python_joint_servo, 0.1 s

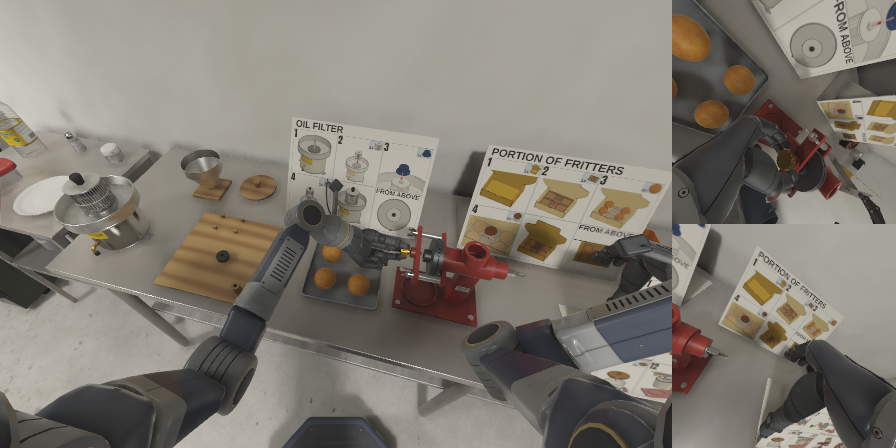R joints 22 36 39 116 -1 -114 -37, 358 -477 1071, 0 0 -100, 91 -42 0, 96, tips 15 -12 123, 21 106 124, 4 106 125, -13 107 122, -28 104 102. L joints -12 32 -13 69 58 -77 89, 486 -150 990, -24 -97 0, -30 8 95, 32, tips 15 -23 124, 24 -70 125, 6 -71 126, -10 -40 66, -21 -39 58. Torso joints 670. Base. Head 0 50. Camera 110 -1 1527, 64 0 -77, 0 -100 0
right.servo_j([0.388, 0.636, 0.679, 2.018, -0.017, -1.995, -0.647])
right.gripper.move(0.096)
right.move_thumb(0.015, -0.012, 0.123)
right.move_index(0.021, 0.106, 0.124)
right.move_middle(0.004, 0.106, 0.125)
right.move_ring(-0.013, 0.107, 0.122)
right.move_little(-0.028, 0.104, 0.102)
left.servo_j([-0.211, 0.554, -0.221, 1.197, 1.004, -1.343, 1.554])
left.gripper.move(0.032)
left.move_thumb(0.015, -0.023, 0.124)
left.move_index(0.024, -0.070, 0.125)
left.move_middle(0.006, -0.071, 0.126)
left.move_ring(-0.010, -0.040, 0.066)
left.move_little(-0.021, -0.039, 0.058)
torso.move(0.670)
base.move(0.000, 0.000, 0.000)
head.move(0.002, 0.871)

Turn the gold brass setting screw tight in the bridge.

right.servo_j([0.389, 0.636, 0.679, 2.019, -0.017, -1.997, -0.648])
left.servo_j([-0.242, 0.747, -0.197, 0.933, 1.066, -1.600, 1.854])
left.gripper.move(0.023)
left.move_thumb(0.015, -0.028, 0.124)
left.move_index(0.024, -0.066, 0.125)
left.move_middle(0.006, -0.066, 0.126)
left.move_little(-0.021, -0.039, 0.059)
